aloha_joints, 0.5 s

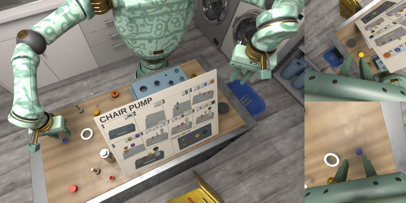R joints 84 62 -79 70 118 -105 41, 524 -495 73, 0 1 -100, 0 -100 -1, 38. L joints 106 32 -80 82 145 -134 67, 541 185 256, -1 0 -100, -55 -84 1, 24. Torso joints 318. Base. Camera 817 -162 729, -48 8 -87, 22 98 -3
[1.855, 0.558, -1.390, 1.424, 2.535, -2.339, 1.176, 0.21, 1.466, 1.088, -1.382, 1.226, 2.058, -1.827, 0.707, 0.35, 0.318, 0.000, 0.000, 0.000]

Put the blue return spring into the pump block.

[1.850, 0.562, -1.385, 1.432, 2.526, -2.333, 1.175, 0.21, 1.428, 1.059, -1.378, 1.134, 2.018, -1.769, 0.673, 0.35, 0.319, 0.000, 0.000, 0.000]
